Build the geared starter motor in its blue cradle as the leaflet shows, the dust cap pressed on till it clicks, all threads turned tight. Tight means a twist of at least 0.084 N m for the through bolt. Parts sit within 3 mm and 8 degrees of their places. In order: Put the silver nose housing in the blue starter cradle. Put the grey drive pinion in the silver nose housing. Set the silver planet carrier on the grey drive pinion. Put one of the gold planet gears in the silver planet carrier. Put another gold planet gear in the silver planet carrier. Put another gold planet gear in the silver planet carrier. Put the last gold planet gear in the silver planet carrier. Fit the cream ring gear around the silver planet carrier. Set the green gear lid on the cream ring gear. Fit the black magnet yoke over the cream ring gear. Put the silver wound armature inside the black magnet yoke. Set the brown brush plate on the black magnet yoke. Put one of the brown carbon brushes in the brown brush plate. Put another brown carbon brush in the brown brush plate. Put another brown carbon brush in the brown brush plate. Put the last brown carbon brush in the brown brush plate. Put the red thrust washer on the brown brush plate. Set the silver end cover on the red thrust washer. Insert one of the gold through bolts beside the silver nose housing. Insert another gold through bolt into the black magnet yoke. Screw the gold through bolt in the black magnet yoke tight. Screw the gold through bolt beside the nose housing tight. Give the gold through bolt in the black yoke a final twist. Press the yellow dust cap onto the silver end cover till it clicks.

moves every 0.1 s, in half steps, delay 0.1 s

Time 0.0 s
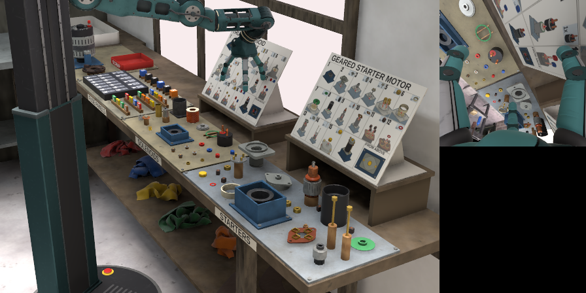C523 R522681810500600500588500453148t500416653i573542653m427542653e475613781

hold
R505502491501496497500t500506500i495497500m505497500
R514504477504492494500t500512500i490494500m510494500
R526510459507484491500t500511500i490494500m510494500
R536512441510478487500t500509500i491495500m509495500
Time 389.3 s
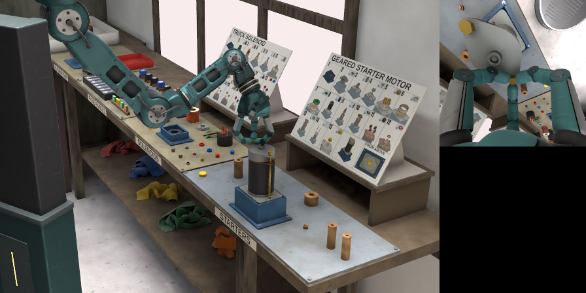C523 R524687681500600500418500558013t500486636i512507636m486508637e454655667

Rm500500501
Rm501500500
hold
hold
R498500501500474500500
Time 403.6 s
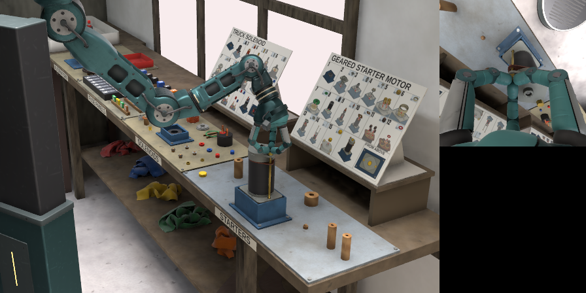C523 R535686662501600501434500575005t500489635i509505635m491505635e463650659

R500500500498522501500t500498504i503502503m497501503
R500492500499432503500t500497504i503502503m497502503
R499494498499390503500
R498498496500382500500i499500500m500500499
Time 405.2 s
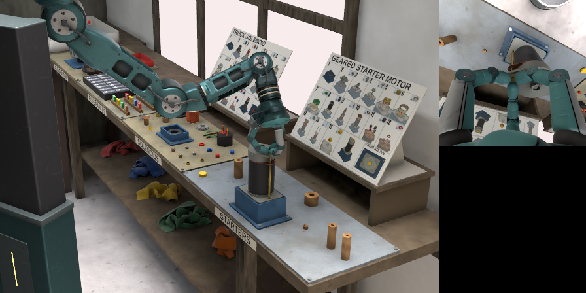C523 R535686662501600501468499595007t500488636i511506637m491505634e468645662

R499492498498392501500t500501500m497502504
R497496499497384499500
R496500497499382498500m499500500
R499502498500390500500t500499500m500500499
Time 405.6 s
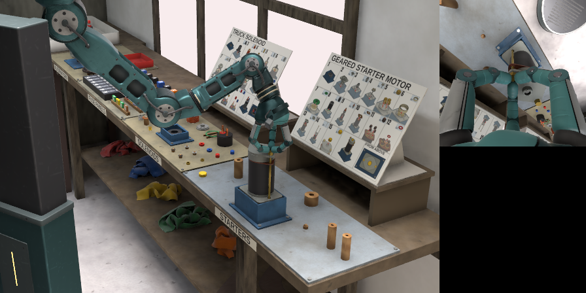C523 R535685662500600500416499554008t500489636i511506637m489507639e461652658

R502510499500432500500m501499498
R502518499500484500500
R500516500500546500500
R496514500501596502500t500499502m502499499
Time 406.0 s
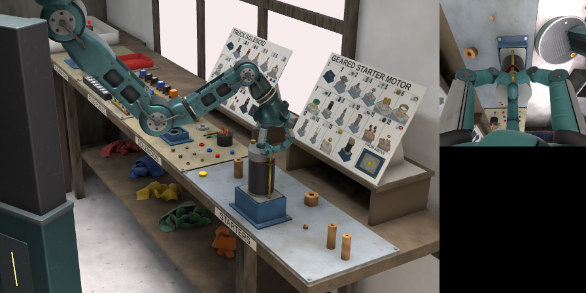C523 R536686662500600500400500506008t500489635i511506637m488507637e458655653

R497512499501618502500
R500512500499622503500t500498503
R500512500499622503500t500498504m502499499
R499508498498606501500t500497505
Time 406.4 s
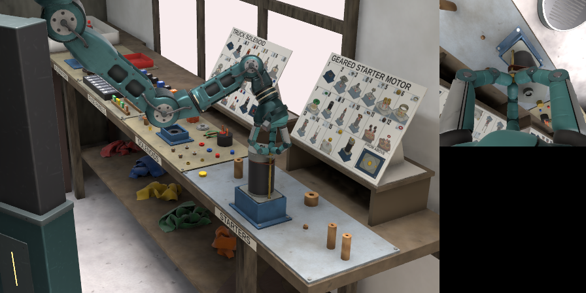C523 R535686662501600501433499575007t500490634i511506637m489507637e463650659

R499498498496522502500i499499499
R499490498497432504500t500496506m503498499
R499492498498392501500t500496505
R498498496499382498500t500497503m501500500
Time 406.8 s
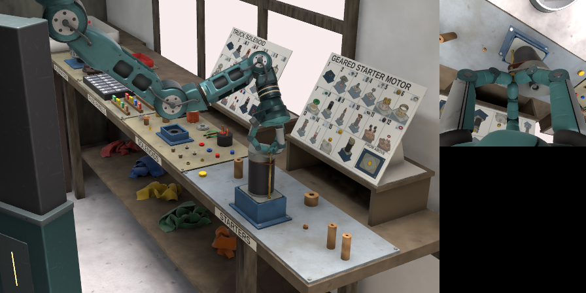C523 R535685662499600500447499585007t500489637i510506636m490506636e465647661

R496502497500382500500t500498501m499501500
R499502498500390500500t500501497
R502510499499432498500t500502497
R502518499502484499500
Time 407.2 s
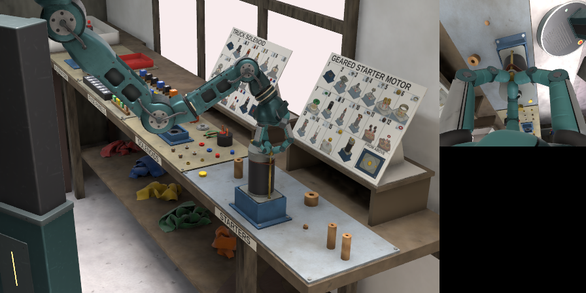C523 R535685661500600500401500515008t500486639i510506636m490506636e459655654

R498516501501546502500t500501499
R497512499501596502500m499501503
R498512501501616502500i500500501
R500512500499620503500m498501504
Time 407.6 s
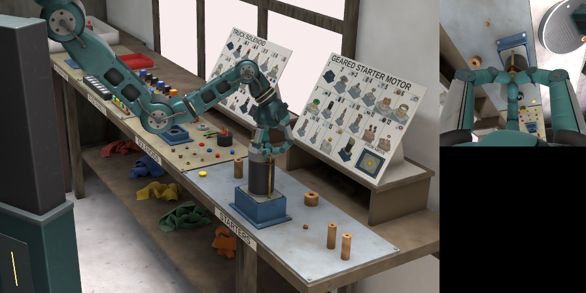C523 R535686662500600501408500539007t500487637i510506636m491505634e459654656

R500512500499622503500m497501505
R500508500496606502500
R499498498496522502500t500502499m497502505
R499490498498434501500m496502506
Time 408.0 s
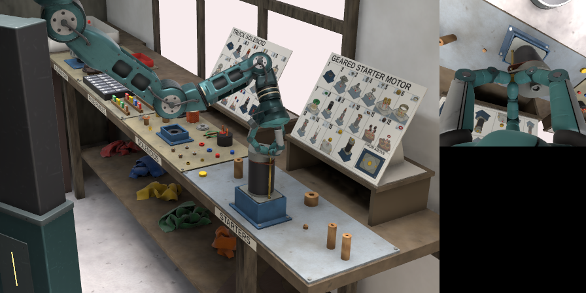C523 R535686662501600501467499595007t500487637i510506637m491505634e468645662

R499492498498392501500t500501500
R497496499497382499500
R497500499500382500500t500499500i500500499
R499504498500390500500
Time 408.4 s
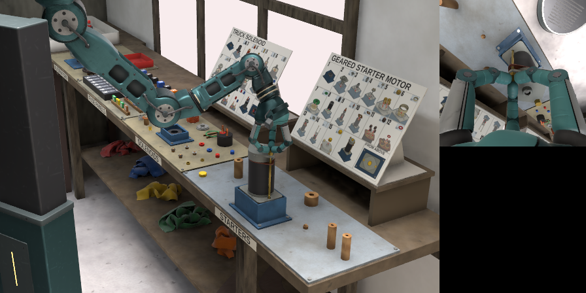C523 R535685662500600500416500554008t500489636i510506637m489507639e461652658

R502512499499432498500m501499498
R502518499500486500500m502499497
R498516501501546502500t500500501m502499497
R496512500501594502500m502499497
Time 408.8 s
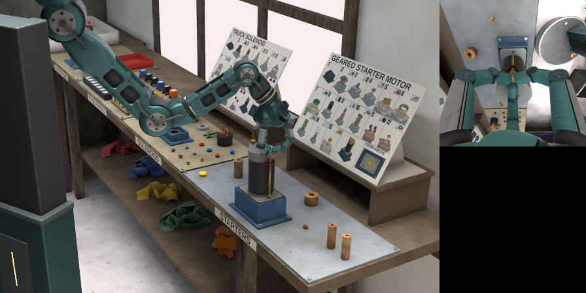C523 R536686662500600500400500506008t500489634i510506636m488507638e458655654

R497512499501616502500t500498504
R500512500499622503500m502499498
R500512500499622503500t500497505
R499508498498606501500t500496506m503498499
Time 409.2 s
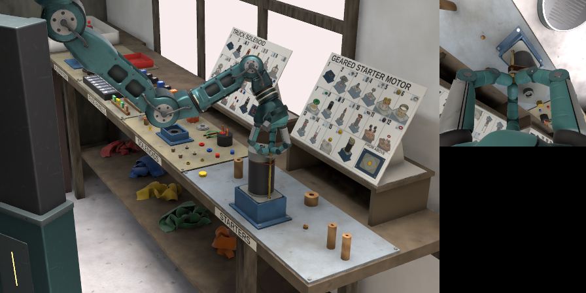C523 R535687662500600501433499574007t500490633i511506636m488507637e463650659

R499498498496522502500i499499500
R499490498497434504500t500495506
R497492499498392501500t500495505m503498498
R496498497500382500500t500496503m501499499
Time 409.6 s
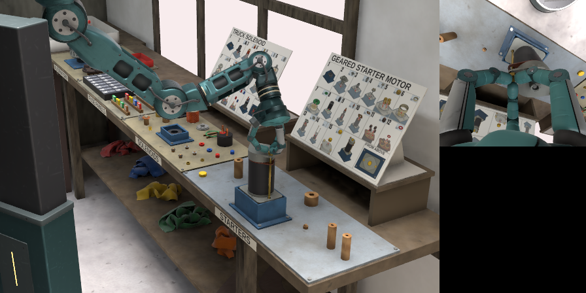C523 R535685662499600500447499585007t500489637i511506637m490506636e465647661

R498500496500382500500t500500499m499501500
R501500497499392498500t500502497m498501501
R502500499501432497500
R501500502502476499500t500502498
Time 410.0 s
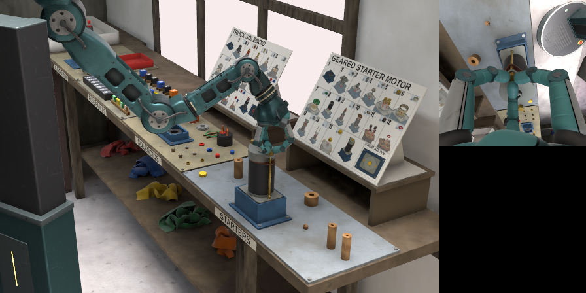C523 R535685661500600499401500515008t500486638i510506636m490506636e459655654

Rt500501499
hold
hold
R499500498
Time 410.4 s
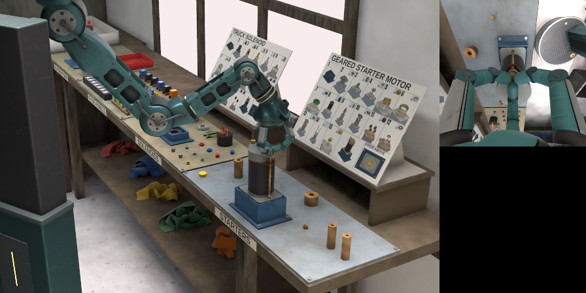C523 R535685662500600500400500504007t500488637i510506636m490506636e458655653

R499500498
R499502498
R497502499
hold
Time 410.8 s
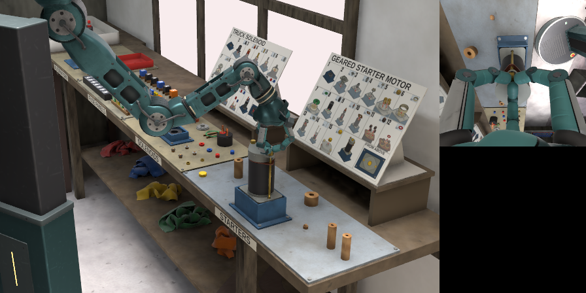C523 R535685661500600500400500504007t500488636i510506636m490506636e458655653

hold
hold
R500500500500522500500t500495500i505503500m496502500
R500502500500546500500
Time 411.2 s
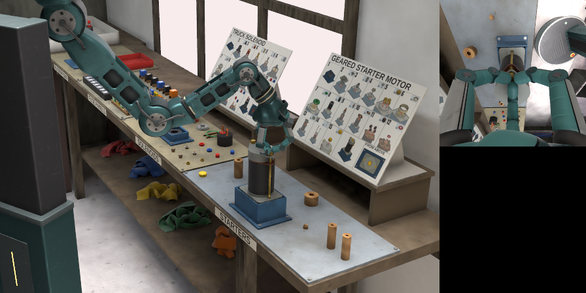C523 R535685661500600500400500506007t500488636i510506636m490506636e458655653

R501504502500556500500i504502500
R501504502498552501500
R500506500498532501500
R500508500500510500500
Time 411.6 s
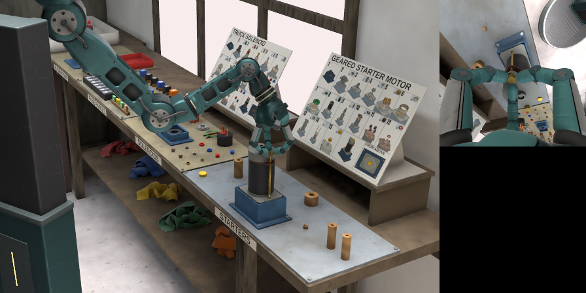C523 R535686661500600500410500543016t500483636i514508636m486508636e459654656

R500506500
hold
hold
hold
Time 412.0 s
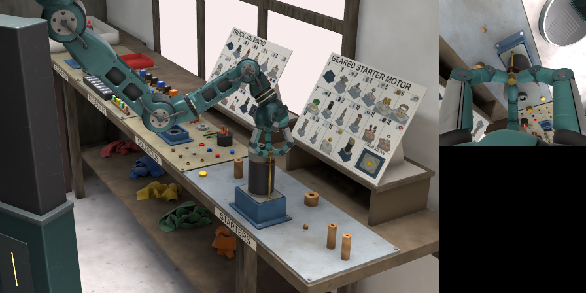C523 R535687661500600500410500545017t500483636i515508636m486508636e459654657

hold
hold
R501500502
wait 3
Rt500505500i496498500m504498500
hold
Rt500505500i496497500m504498500
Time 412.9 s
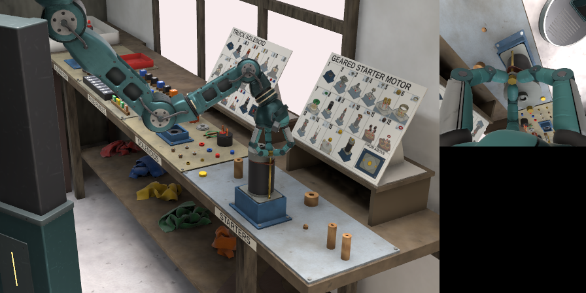C523 R535687662500600500410500544015t500484637i514508636m486508636e459654657

Rt500499500i498499500m499500500
Rt500504496i494497495m507496495
Rt500509493i489494491m513493490
Rt500510493i489494491
Rt500509494
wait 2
R500500500500524500500t500508495i490494493
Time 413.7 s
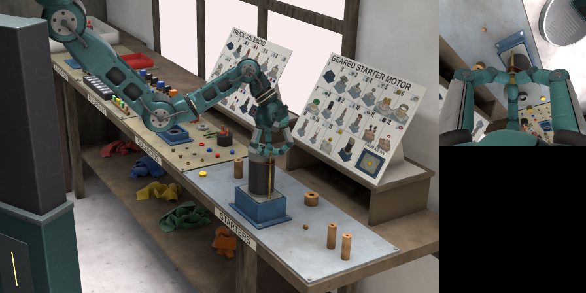C523 R535687662500600500410500544010t500487636i511506636m488507636e459654657

R500500500500564500500
R500500500500592500500
R500502500500600500500t500509494i490494492m512492490
R500502500500602500500t500510493i488493490m514491488
